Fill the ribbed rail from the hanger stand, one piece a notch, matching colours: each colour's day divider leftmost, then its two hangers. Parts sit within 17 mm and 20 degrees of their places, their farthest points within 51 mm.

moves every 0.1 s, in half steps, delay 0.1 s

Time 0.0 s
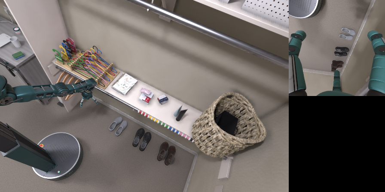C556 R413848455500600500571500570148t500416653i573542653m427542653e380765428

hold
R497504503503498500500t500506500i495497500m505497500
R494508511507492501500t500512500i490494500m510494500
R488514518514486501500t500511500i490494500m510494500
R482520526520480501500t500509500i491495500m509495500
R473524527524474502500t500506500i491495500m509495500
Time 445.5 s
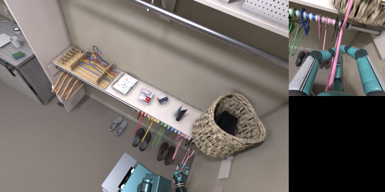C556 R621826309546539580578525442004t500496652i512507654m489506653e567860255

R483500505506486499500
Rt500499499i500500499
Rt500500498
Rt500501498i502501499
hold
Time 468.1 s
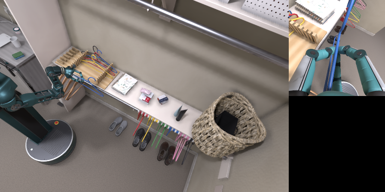C556 R406788468579560489468525409005t500490651i508505651m489506653e349822456

R534552407503472500500t500507499i502501501
R524548404502468504500i503502502
R511544404501466506500t500507499i503502502
R497536411501464506500t500507499i502501502
R487528423501466506500t500504500
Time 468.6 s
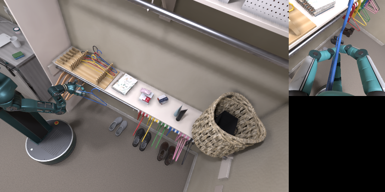C556 R413800447579561508489526404004t500496650i512507653m489506653e359835423

R484520443501472506500t500500501i498499500
R485512465499482504500t500497500i496498498
R491506485500490503500t500496500i494497496
Rt500495499
R500500500t500495499i498499498
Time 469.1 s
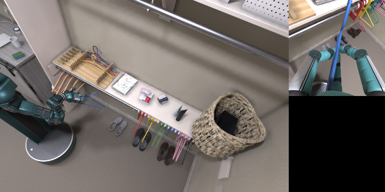C556 R410805434573563525509527404003t500494651i510506652m489506653e360838403

Rt500498500i501500500
Rt500501501i502501501
Rt500506500
Rt500506500
Rt500506500i501501502 B501500500
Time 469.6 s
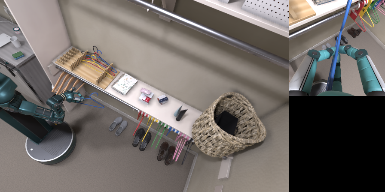C556 R410805434573564525509527404004t500494652i510506652m489506653e360838403

B505500500
Rt500502498 B511500500
Rt500499498i498499500 B517500499
Rt500497498i497498498 B521500499
Rt500497498 B526500498
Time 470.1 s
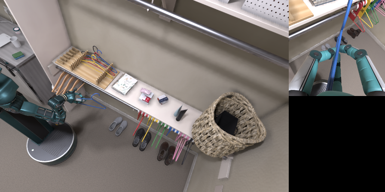C556 R414805432573564524509527404004t500495651i511507654m489506653e363838401

R500500500t500496499i499500499 B531500498
Ri501500499 B535500498
Rt500498502 B539500497
Rt500505500 B544500497
Rt500507500 B549500497
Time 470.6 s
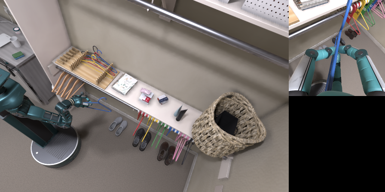C556 R427805424573564524508527404006t500490650i510506652m489506653e377838393

Ri500500501 B552500497
Rt500507499 B556500496
Rt500504500i498499501 B560500496
Rt500501500i497498500 B563500496
Rt500498499i496497498 B566500496
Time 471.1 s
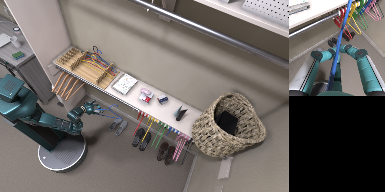C556 R455805408574564523507527404004t500496652i512507654m489506653e401838379

Rt500497498i495497497 B568500496
B571500496
Rt500499500i501500500 B572499495
Rt500501501 B575499495
B577499496
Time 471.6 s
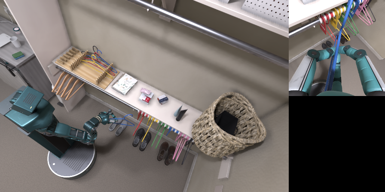C556 R487805388574564522505527404004t500493651i509505652m489506653e432838360

Rt500502501i501501500 B578500498
Rt500502500 B579500497
Ri501501499 B579500496
Rt500501499 B579499494
Rt500500498i500500499 B579499495
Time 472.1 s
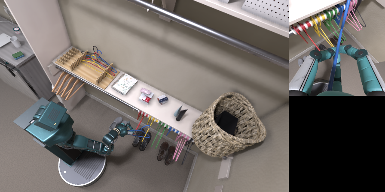C556 R519805368574564521504527404004t500494652i511506653m489506653e467838339

Rt500498498 B579500496
Rt500497498i498499500 B578500497
Ri497498501 B577500496
Rt500499501i499499501 B575499495
Rt500503501 B574499496
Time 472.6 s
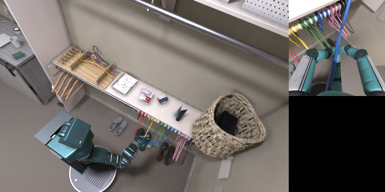C556 R554805345575564520502527404005t500492650i510506652m489506653e501838317

Rt500507500 B571500496
Rt500507499i501501499 B569500498
Rt500506499 B567500496
Rt500503500 B564499495
Rt500499500 B561500496
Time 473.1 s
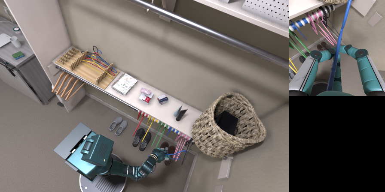C556 R585805323575564519501527404003t500496651i512507653m489506653e532838296

Rt500496500i498499499 B557500498
Rt500497499i496498499 B553500498
Rt500497499 B549500496
Rt500498499i499500500 B546500497
Ri501500501 B541500498
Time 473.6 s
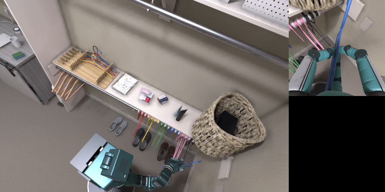C556 R612805305575564518500527404004t500492651i509505652m489506653e557838279

Rt500501500i502501501 B537500498
Rt500504501 B532500498
Rt500507499 B528500498
Rt500507499 B523500498
Ri499500500 B518500499
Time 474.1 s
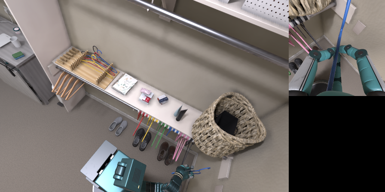C556 R626805294575564517499527404004t500495651i511507653m489506653e572838269

Rt500502499i498499499 B512500499
Rt500498500i497498499 B507500500
Rt500495500i496498498
Rt500496499i496497497
Rt500496499i497498498
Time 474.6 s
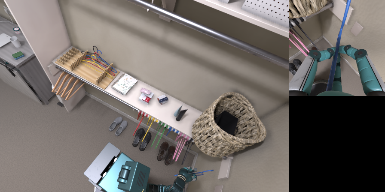C556 R630805292575564517499527404004t500494652i510506653m489506653e577838265

Ri499500499
Rt500500499i502501502
Rt500504501i503502502
Rt500507499i502501501
Rt500507499i501501500
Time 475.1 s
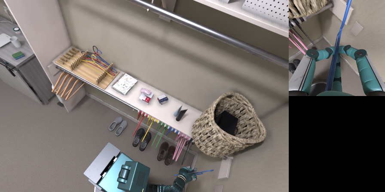C556 R630805292575564517499527404005t500492652i510506653m489506653e577838266

Rt500507499
Rt500504500
Rt500501500
R496504505501496498500t500497500i498499499
R492510509501490498500t500495499i497498499
